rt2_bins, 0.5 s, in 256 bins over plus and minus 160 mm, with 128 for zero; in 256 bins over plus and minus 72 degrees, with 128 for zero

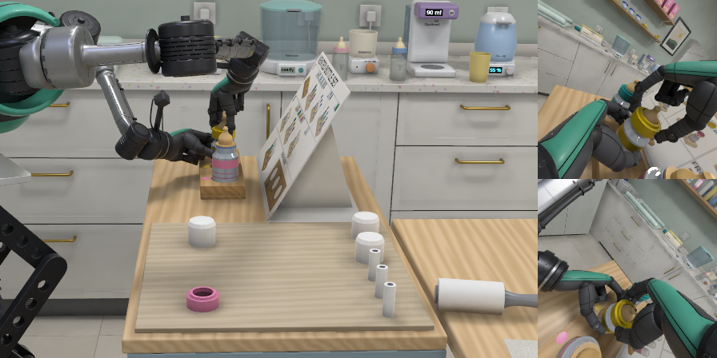R 519 -119 117, 1 -1 -100, 20 98 -1, 44, tips 15 18 124, 24 77 125, 6 78 125, -10 43 56, -22 42 51. L 515 -113 65, 80 -48 -36, -52 -86 -1, 49, tips 14 -13 124, 24 -77 125, 6 -77 125, -10 -43 56, -22 -41 51. Base. Camera -543 -1702 642, 57 76 -32, 80 -59 2

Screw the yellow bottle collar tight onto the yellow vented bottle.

0 127 128 128 128 128 60 177 128 127 129 128 128 128 128 129 128 128 128 128 128 128 128 128 128 128 128 128 128 163 128 128 128 128 128 128 128 128 128 128 128 128 128 128 128 128 128 128
